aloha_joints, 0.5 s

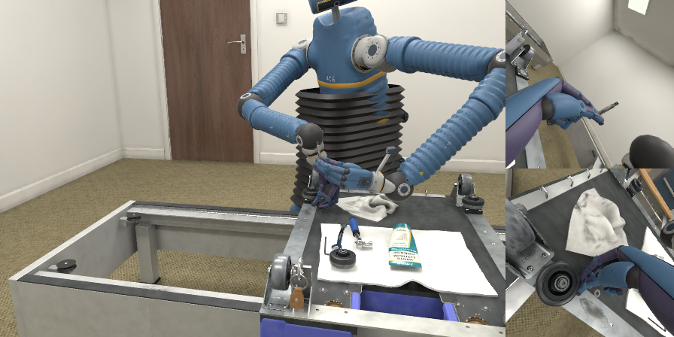R joints 84 -18 -92 68 81 -74 -50, 546 434 17, 21 -22 -95, -67 67 -30, 8, tips 15 29 144, 23 52 142, 7 52 142, -8 33 66. L joints 33 88 -57 103 66 56 104, 628 547 202, 40 -88 27, -90 -42 -5, 0, tips 17 -32 144, 14 -52 143, 7 -36 67, -10 -36 57. Torso joints 113. Camera 1417 1496 517, -49 -83 -27, -86 51 -2
[0.568, 1.537, -0.993, 1.792, 1.158, 0.978, 1.823, 0.00, 0.017, -0.032, 0.144, 0.014, -0.052, 0.143, 0.007, -0.036, 0.067, -0.010, -0.036, 0.057, 1.467, -0.306, -1.598, 1.195, 1.407, -1.292, -0.880, 0.07, 0.015, 0.029, 0.144, 0.023, 0.052, 0.142, 0.007, 0.052, 0.142, -0.008, 0.033, 0.066, 0.113]

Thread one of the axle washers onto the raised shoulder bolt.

[0.568, 1.536, -0.993, 1.792, 1.158, 0.978, 1.822, 0.00, 0.015, -0.053, 0.142, 0.019, -0.028, 0.130, 0.007, -0.036, 0.066, -0.010, -0.036, 0.057, 1.481, -0.313, -1.592, 1.200, 1.415, -1.300, -0.869, 0.04, 0.015, 0.031, 0.144, 0.023, 0.051, 0.141, 0.007, 0.051, 0.141, -0.008, 0.032, 0.067, 0.113]
